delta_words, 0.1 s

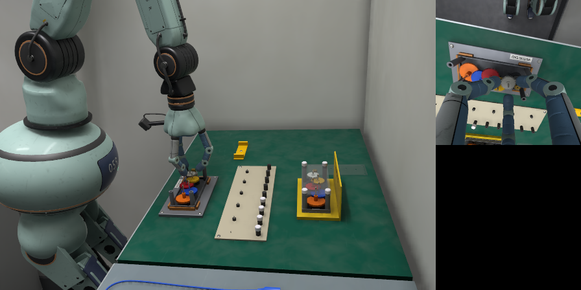R -103 410 874, 0 100 0, 51 0 86, 29, tips 0 -22 146, 20 11 146, -19 11 146. Base. Camera 475, -3 38 92, 100 8 0

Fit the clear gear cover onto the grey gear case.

R up 6 tipaway 0t500499501i500500501m500500500 B500500500
